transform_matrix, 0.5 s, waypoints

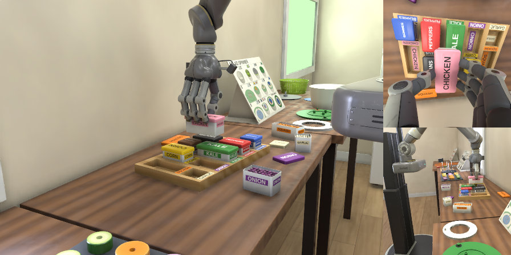R 618 -25 1002, -1 5 -100, -12 99 5, 49, tips 0 -38 175, 30 34 178, 0 34 178, -30 34 178. Base. Camera -97 770 1220, 67 -70 -24, -72 -69 -2
matrix: -0.992 -0.122 -0.011 0.618 -0.123 0.991 0.053 -0.025 0.005 0.054 -0.999 1.002; gripper: 0.049; thumb: 0.000 -0.038 0.175; index: 0.030 0.034 0.178; middle: 0.000 0.034 0.178; ring: -0.030 0.034 0.178
base: 0.000 0.000 0.000

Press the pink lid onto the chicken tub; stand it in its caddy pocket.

matrix: -0.996 -0.087 -0.003 0.640 -0.087 0.995 0.050 -0.145 -0.001 0.050 -0.999 0.985; gripper: 0.034; thumb: 0.000 0.003 0.159; index: 0.030 0.010 0.171; middle: 0.000 0.010 0.171; ring: -0.030 0.010 0.171
